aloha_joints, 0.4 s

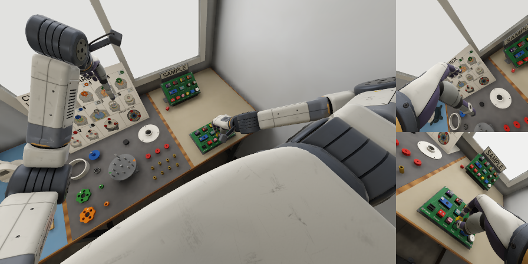R joints -1 80 -45 129 10 -42 70, 364 -314 68, 0 0 -100, 99 13 0, 0, tips 16 37 124, 16 59 125, 7 45 62, -10 42 56, -22 42 51. L joints 58 4 -39 95 17 -108 42, 609 17 336, 0 0 -100, -100 0 0, 96, tips 15 12 123, 21 -106 124, 4 -106 125, -13 -107 122, -28 -104 102. Torso joints 792. Base. Camera 107 -36 688, 44 -27 -86, -53 -85 0
[1.008, 0.065, -0.683, 1.651, 0.289, -1.886, 0.730, 1.00, 0.015, 0.012, 0.123, 0.021, -0.106, 0.124, 0.004, -0.106, 0.125, -0.013, -0.107, 0.122, -0.028, -0.104, 0.102, -0.023, 1.394, -0.793, 2.245, 0.174, -0.739, 1.223, 0.00, 0.016, 0.037, 0.124, 0.016, 0.059, 0.125, 0.007, 0.045, 0.062, -0.010, 0.042, 0.056, -0.022, 0.042, 0.051, 0.792, 0.000, 0.000, 0.000]

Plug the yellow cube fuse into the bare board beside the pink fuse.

[1.008, 0.065, -0.684, 1.652, 0.289, -1.886, 0.730, 1.00, 0.015, 0.012, 0.123, 0.021, -0.106, 0.124, 0.004, -0.106, 0.125, -0.013, -0.107, 0.122, -0.028, -0.104, 0.102, -0.080, 1.353, -0.787, 2.212, 0.070, -0.807, 1.366, 0.00, 0.016, 0.048, 0.120, 0.018, 0.049, 0.121, 0.007, 0.044, 0.063, -0.011, 0.042, 0.056, -0.021, 0.042, 0.051, 0.792, 0.000, 0.000, 0.000]
